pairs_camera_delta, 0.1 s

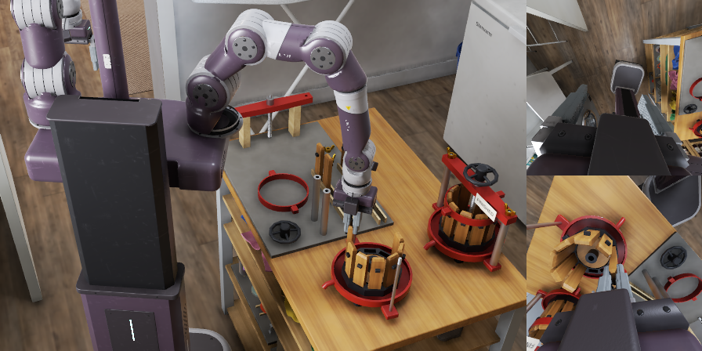R 217 124 1767, 0 77 64, -94 -22 26, 11. L -503 -303 1952, -1 77 64, 100 6 -6, 94. Base. Camera 1408, 1 -77 -64

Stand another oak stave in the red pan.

R: position x=+1 y=+2 z=+2 rotation rx=+0.0 ry=+0.2 rz=+0.2 grip=-11 | L: position x=+0 y=+0 z=+0 | base forward=+0 left=+0 turn_left=+0.0
